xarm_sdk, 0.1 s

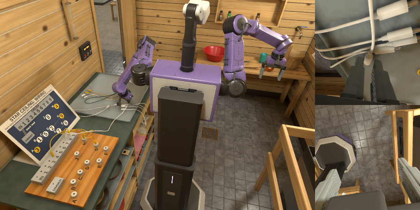R 348 -472 361, 0 0 -100, 0 -100 0, 94. L 307 418 40, 46 -16 -88, 33 95 0, 16. Base. Camera -900 -83 1023, 76 18 -62, 24 -97 1
right.set_servo_cartesian([348.3, -472.3, 360.7, 180.0, 0.0, 0.0])
right.set_gripper_position(850)
left.set_servo_cartesian([306.6, 418.2, 39.8, -180.0, 28.9, 161.0])
left.set_gripper_position(140)
base.move(0.0, 0.0, 0.0)

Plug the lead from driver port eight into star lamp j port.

right.set_servo_cartesian([348.3, -472.6, 360.5, 180.0, 0.0, 0.0])
left.set_servo_cartesian([306.9, 417.5, 33.1, -180.0, 29.0, 161.3])
base.move(-0.2, 0.0, 0.0)
